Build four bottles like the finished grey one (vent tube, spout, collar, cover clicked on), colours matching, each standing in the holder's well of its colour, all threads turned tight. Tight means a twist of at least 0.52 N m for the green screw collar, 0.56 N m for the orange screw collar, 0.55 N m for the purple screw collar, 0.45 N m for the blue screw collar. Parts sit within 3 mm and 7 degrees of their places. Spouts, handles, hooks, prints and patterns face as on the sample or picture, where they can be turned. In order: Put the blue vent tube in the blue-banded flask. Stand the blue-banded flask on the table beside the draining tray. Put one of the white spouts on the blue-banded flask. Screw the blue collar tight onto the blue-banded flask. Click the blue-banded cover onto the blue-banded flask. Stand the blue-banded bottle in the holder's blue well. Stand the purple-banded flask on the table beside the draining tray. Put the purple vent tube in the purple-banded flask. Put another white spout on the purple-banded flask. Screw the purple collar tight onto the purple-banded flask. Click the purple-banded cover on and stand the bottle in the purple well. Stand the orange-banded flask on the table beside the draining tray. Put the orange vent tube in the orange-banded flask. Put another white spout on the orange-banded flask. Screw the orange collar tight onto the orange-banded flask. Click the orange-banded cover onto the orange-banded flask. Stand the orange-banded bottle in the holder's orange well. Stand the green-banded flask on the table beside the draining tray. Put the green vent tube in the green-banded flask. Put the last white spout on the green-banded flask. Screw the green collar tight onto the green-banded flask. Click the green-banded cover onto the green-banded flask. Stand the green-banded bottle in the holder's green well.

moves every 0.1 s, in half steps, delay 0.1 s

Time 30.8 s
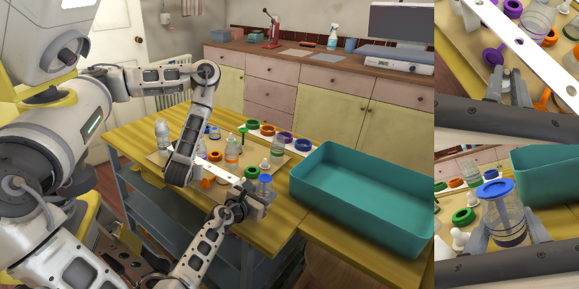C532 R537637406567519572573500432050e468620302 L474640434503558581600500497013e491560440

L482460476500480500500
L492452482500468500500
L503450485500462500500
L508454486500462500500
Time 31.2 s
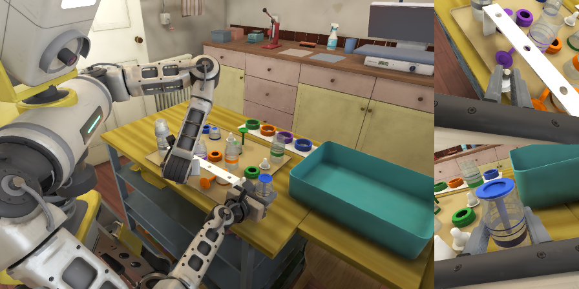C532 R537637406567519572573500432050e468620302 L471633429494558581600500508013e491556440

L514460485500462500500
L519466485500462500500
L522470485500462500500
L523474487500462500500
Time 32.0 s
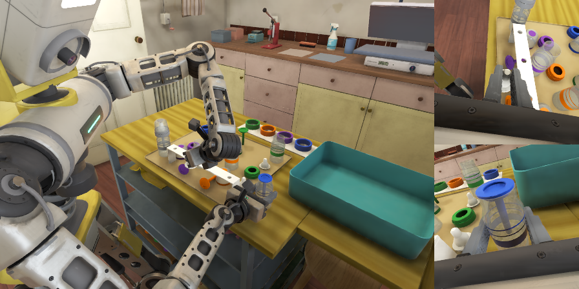C532 R537637406567519572573500432050e468620302 L479617422448558563577500564013e488549448

L529486486502464499500
L529488486500462500500
L529490486500462500500
L530490487500462500500
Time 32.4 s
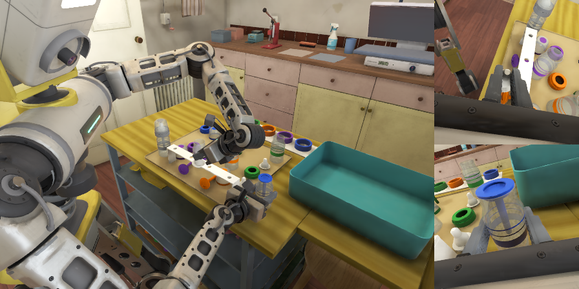C532 R537637406567519572573500432050e468620302 L484614420435558548559500580013e488550450

L530490485500462500500e500500500
L530490485500462500500
L532492484500462500500
L533492485500464500500
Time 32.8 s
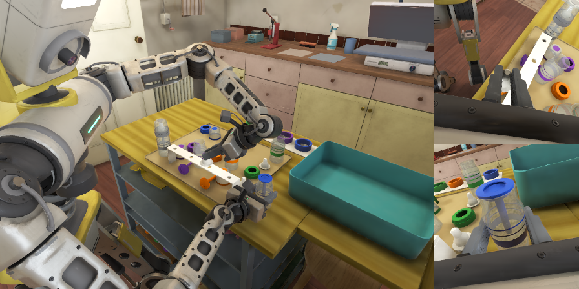C532 R537637406567519572573500432050e468620302 L491612416423558525531500595013e488551450

L533494485500464500500
L533494485500462500500
L535494484500462500500
L538492485500462500500
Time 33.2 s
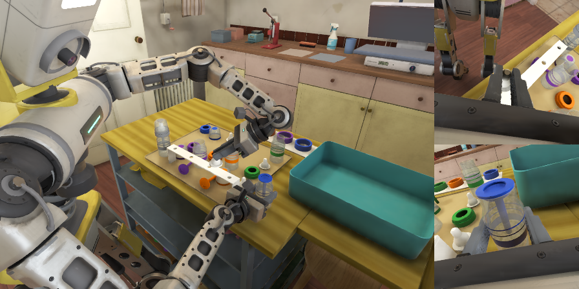C532 R537637406567519572573500432050e468620302 L498610413419558503503500600013e488553451

L538494485500462500500
L538494485500462500500
L539494484500462500500e502504499
L541496483500462500500e501500497
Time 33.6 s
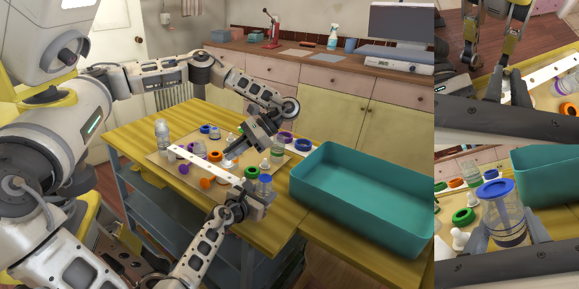C532 R537637406567519572573500432050e468620302 L506608410421558480475500597013e488556452

L544496484500462500500e502508499
L545496486500462500500e499510503
L547498485500462500500
L548498484500462500500
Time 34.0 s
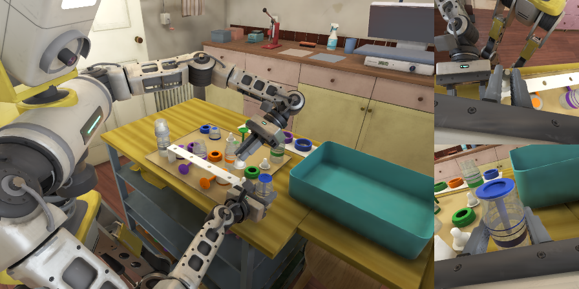C532 R537637406567519572573500432050e468620302 L516607406430558458449500586013e488557451

L553502483500462500500
L554504485500462500500
L549512485500466500500
L544518488499472498500
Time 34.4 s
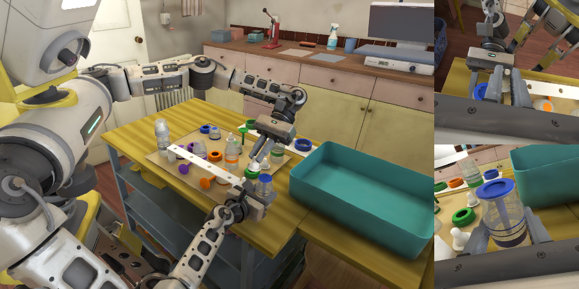C532 R537637406567519572573500432050e468620302 L527608403444557440427500568013e488560450

L530520492499478498500
L516518495500486500500
L504512500
L502506499500498500500
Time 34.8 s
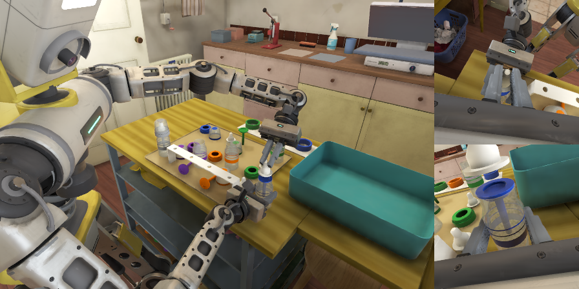C532 R537637406567519572573500432050e468620302 L533611401455557432417500555013e489563450

L500500500
hold
hold
L501508502503500498500
